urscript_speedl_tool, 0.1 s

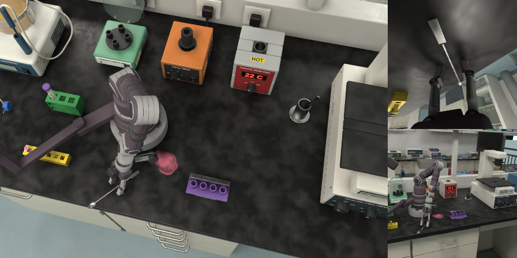R -235 1032 283, -32 91 -25, 61 0 -79, 28. Camera 1901, -1 91 40, 100 1 0

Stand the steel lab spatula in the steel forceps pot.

speedl(in_tool([0.000, 0.000, 0.000, 0.00, 0.00, 0.00]), a=5)
rq_move(254)
